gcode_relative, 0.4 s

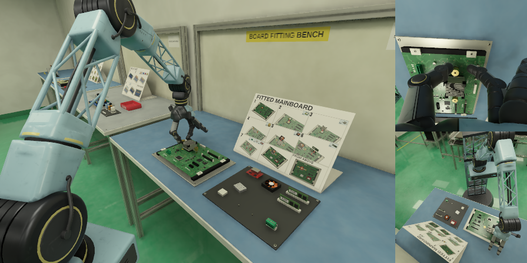R 801 15 56, 0 0 -100, 85 -53 0, 29, tips 0 -29 177, 30 125 157, 0 23 178, -30 123 158. Base. Camera -105 -378 527, 86 30 -41, 31 -95 -5

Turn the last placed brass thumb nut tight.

G91 G1 X-10.7 Y-0.9 Z0.1 A0.0 B0.0 C0.0 S20.1
M100 (thumb) 0.0 0.7 -0.6
M100 (base) 0.4 0.0 0.0
